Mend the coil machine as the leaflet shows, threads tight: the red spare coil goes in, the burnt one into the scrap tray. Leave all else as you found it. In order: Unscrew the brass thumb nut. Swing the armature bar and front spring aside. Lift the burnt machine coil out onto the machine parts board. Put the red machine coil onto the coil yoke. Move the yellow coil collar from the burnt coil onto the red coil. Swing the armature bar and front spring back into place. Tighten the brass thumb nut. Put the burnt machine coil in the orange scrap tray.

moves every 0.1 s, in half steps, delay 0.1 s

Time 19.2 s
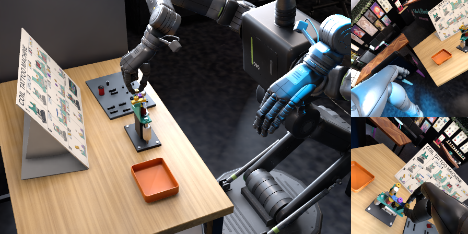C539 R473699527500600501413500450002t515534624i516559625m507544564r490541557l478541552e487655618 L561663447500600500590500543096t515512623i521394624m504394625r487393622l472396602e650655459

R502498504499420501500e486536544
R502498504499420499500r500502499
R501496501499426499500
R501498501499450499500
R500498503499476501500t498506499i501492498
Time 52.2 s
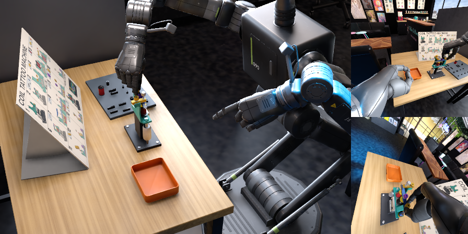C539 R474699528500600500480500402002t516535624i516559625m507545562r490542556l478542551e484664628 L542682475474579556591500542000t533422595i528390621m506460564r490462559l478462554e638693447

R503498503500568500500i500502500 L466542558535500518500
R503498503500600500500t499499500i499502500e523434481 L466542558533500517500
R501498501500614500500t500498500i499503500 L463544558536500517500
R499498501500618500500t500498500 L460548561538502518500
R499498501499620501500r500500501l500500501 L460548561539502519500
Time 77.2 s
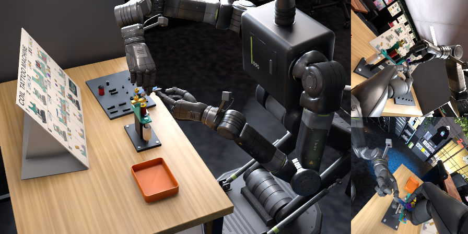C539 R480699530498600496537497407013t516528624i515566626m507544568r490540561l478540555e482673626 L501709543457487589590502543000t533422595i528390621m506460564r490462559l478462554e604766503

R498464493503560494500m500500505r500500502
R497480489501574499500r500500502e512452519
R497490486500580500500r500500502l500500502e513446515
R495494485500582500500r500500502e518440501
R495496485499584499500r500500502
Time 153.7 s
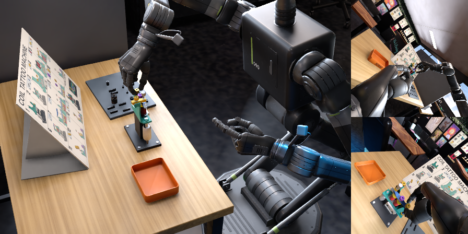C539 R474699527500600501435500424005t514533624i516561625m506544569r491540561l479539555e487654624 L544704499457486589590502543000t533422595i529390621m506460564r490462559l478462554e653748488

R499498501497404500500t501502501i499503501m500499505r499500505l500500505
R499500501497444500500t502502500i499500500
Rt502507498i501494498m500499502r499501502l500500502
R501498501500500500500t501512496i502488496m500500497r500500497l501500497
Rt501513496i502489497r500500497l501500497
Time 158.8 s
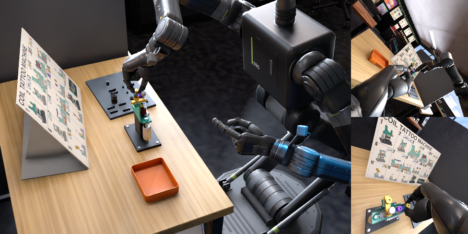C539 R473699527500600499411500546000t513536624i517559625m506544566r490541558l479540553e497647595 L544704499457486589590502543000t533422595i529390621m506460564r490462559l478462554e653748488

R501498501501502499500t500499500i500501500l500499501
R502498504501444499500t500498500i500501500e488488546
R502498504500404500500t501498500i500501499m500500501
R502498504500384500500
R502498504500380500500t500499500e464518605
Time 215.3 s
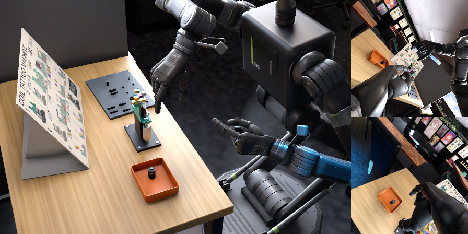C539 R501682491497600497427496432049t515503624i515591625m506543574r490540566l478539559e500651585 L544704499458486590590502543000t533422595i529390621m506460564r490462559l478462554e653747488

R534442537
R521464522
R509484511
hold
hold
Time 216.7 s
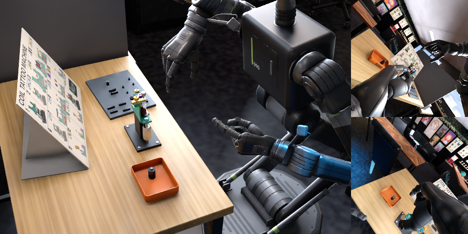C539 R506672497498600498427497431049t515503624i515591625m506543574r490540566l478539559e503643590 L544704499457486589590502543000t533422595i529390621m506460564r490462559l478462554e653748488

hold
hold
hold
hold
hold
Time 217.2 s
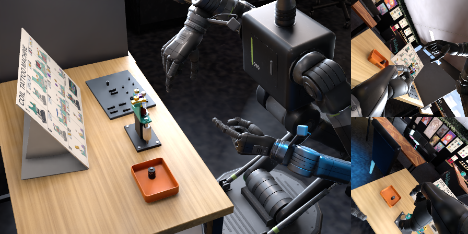C539 R506672497498600498427497432049t515503624i515591625m506543574r490540566l478539559e503643590 L544704499457486589590502543000t533422595i529390621m506460564r490462559l478462554e653748488

hold
hold
hold
hold
hold
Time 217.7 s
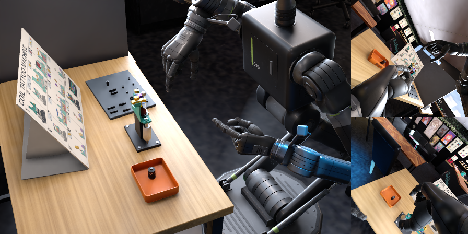C539 R506672497498600498427497432049t515503624i515591625m506543574r490540566l478539559e503643590 L544704499457486589590502543000t533422595i529390621m506460564r490462559l478462554e653748488

done
